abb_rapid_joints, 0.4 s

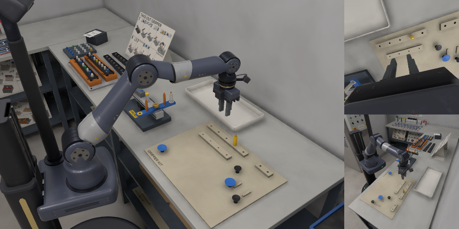R joints -2 51 40 1 89 -13, 660 20 186, 0 1 -100, 26 -97 -1, 30. Torso joints 486. Camera 144 -961 972, 23 77 -59, 95 -30 -3
MoveAbsJ [-1.7,51.0,39.6,0.5,89.5,-13.3], vmax, fine, tool0;
g_MoveTo 30.4;
Set_torso [486.0];

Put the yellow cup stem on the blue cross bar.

MoveAbsJ [2.4,60.7,33.0,0.4,86.1,-17.4], vmax, fine, tool0;
